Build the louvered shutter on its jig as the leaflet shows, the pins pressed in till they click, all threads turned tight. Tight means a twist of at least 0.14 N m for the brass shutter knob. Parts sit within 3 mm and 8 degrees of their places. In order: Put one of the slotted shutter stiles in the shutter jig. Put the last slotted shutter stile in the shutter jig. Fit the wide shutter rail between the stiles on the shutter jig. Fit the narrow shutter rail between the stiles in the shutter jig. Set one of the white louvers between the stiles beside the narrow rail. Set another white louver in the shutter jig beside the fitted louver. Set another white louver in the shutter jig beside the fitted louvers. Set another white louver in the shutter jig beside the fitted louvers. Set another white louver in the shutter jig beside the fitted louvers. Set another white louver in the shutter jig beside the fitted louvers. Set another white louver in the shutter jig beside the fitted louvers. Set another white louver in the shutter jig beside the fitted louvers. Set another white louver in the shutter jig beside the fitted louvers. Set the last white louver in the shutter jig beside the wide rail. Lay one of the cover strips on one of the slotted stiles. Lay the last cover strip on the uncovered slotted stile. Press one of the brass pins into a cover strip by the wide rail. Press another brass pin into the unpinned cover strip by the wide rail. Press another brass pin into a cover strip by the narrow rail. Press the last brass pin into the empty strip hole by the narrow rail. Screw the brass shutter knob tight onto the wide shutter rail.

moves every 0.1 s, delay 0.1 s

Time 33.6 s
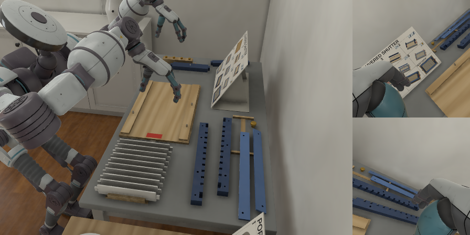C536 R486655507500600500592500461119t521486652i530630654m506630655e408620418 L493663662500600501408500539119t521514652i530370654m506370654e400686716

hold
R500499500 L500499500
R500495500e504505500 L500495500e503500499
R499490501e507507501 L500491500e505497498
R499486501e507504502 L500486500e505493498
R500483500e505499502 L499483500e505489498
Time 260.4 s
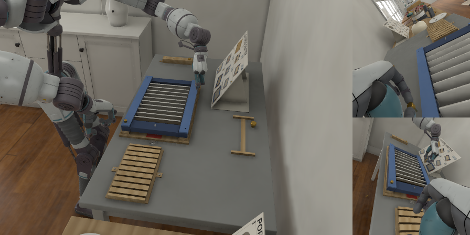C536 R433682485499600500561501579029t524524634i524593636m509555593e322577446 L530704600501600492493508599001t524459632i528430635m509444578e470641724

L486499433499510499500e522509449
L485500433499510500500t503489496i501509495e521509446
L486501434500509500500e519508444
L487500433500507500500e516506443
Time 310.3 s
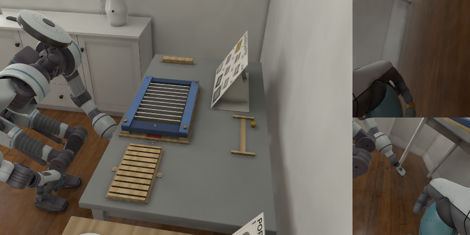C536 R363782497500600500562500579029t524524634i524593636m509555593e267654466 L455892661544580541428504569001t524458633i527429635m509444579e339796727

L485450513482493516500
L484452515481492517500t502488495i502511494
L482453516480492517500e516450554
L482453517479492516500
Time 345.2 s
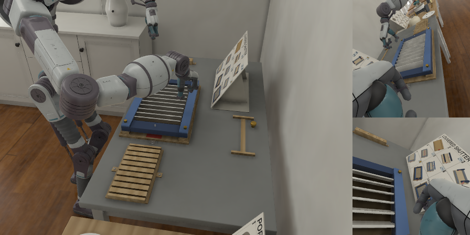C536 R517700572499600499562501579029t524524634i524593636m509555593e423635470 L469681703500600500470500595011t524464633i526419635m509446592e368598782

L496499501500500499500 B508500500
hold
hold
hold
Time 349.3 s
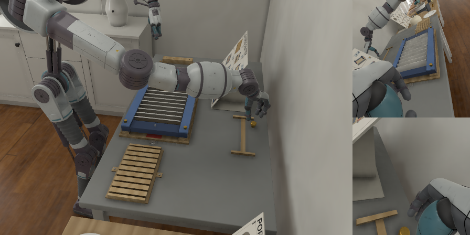C536 R592713552499600500582501557041t521527653i530587654m506589654e465635515 L472681702501600500470500595011t524464633i526419635m509446592e373598781

R500502500t500499500i500502500
Ri500501500
R500501500
R500504500
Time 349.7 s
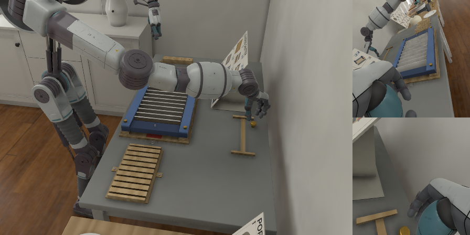C536 R592713551500600499582501557039t521528653i530588654m506589655e465635515 L472681702501600500470500595011t524464633i526419635m509446592e373598781

R500508500500500499500
R500514501
R500518500
R500518500
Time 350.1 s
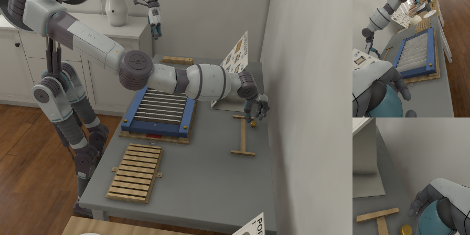C536 R592718552500600499582500557040t521528653i530588654m506589655e464637516 L472681702501600500470500595011t524464633i526419635m509446592e373598781

R500515500
R500509501
R500506500
hold
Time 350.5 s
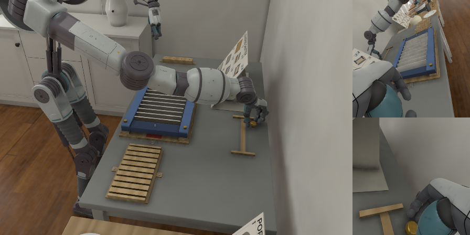C536 R592723552500600499582500557040t521528653i530588654m506589655e465639520 L472681702501600500470500595011t524464633i526419635m509446592e373598781

hold
hold
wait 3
R499500500
hold
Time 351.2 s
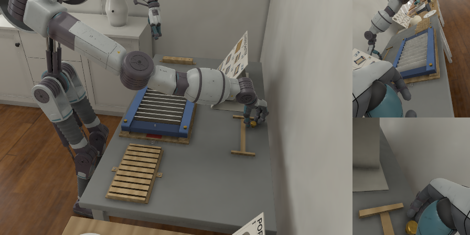C536 R592723552500600499582500557040t521528653i530588654m506589655e465639521 L472681702501600500470500595011t524464633i526419635m509446592e373598781

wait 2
Rt500501500i500498500m500497500
Rt500504500i500496500m500495500
Ri500496500m500495500
Rt500504500i500496500m500495500
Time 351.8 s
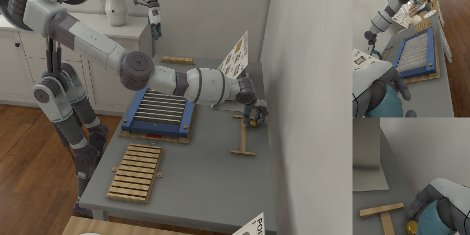C536 R592723552500600499582500557037t521529653i530586654m506586655e465639520 L472681702501600500470500595011t524464633i526419635m509446592e373598781

Rt500503500i500496500m500495500
Rt500503500i500496500m500495500
Rt500503500i500496500m500495500
Rt500503500i500496500m500494499
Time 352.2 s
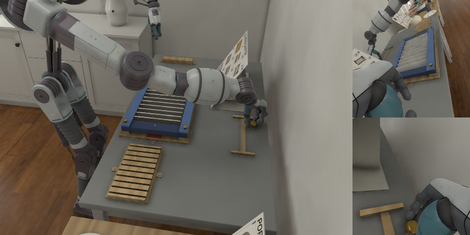C536 R592723552500600499582500557027t522533653i530581654m506580655e465639520 L472681702501600500470500595011t524464633i526419635m509446592e373598781

Rt500503500i500496500m500494499
Rt500504500i500496500m500499500
Rt500499500i500496500
Ri500496500
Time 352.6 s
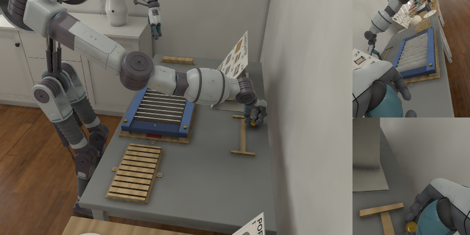C536 R592723552500600499582500557020t522535653i530576654m506576655e465639520 L472681702501600500470500595011t524464633i526419635m509446592e373598781

Rt500504499i500498499m500497499
Rt501512497i500496498m500496498
R499495500t501513497
R497479500500498500500t501513497i500495498m501496498
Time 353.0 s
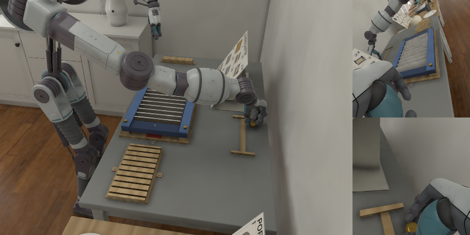C536 R592723552500600499582500557019t522535653i530574654m505575654e465639520 L472681702501600500470500595011t524464633i526419635m509446592e373598781

R489464498500494500500i500494498m501495498
R473459495501486500500t500512497i500493498m501494498e484490455
R459467493501478500500t500514497i499492498m500493498e479494453
R455477492501471501500t501516496i499491497e482498464
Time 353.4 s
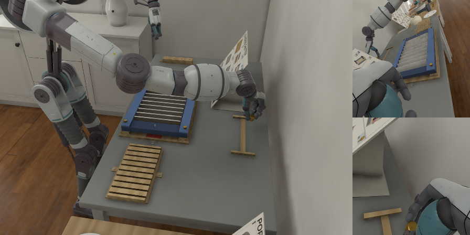C536 R589714552501600499579500562017t522537653i530574654m506576654e461637509 L472681703501600500470500595011t524464633i526419635m509446592e373598781

R458486494501467501500m500493497e488501479
R463493496501466502500e495500491
R467495496501466502500m501493497
R469496496500466501500
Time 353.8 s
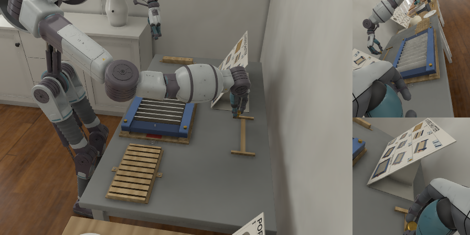C536 R569705549501600499542500591017t522538653i530574654m505576655e454637497 L472681702501600500470500595011t524464633i526419635m509446592e373598781

R468498495500466501500
R468499496500466502500
R468499496500466502500
R468500497500466502500e505494503
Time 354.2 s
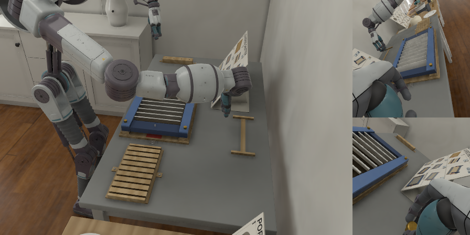C536 R556704547502600500496500600017t522538653i530574654m506576655e455636497 L472681702501600500470500595011t524464633i526419635m509446592e373598781

R468500496500466501500e504494501
R468500496500466501500e503495501
R468499496500467502500e502496501
R468500495500467502500e501497500
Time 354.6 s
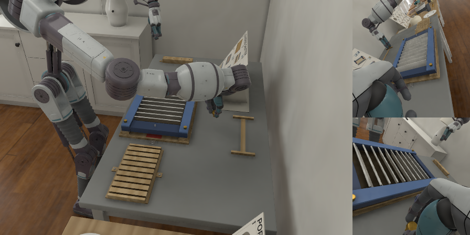C536 R543704545502600500450501587017t522538653i530574654m506576655e455635496 L472681702501600500470500595011t524464633i526419635m509446592e373598781

R468500495500466502500e500497497
R468500496500466501500e499496495
R468500497499466501500e500488492
R469499496499466501500e503475488
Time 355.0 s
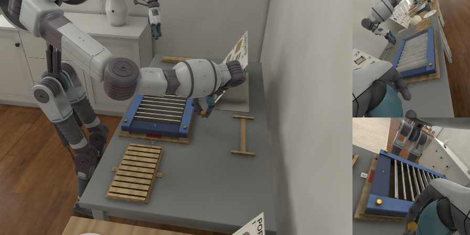C536 R530704543500600501416500554017t522538653i530574654m506576655e454633494 L472681702501600500470500595011t524464633i526419635m509446592e373598781

R469499496500466501500e504470487
R468500496500466501500e504467487
R468499496500466501500e504465488
R468499495500467502500e502469489
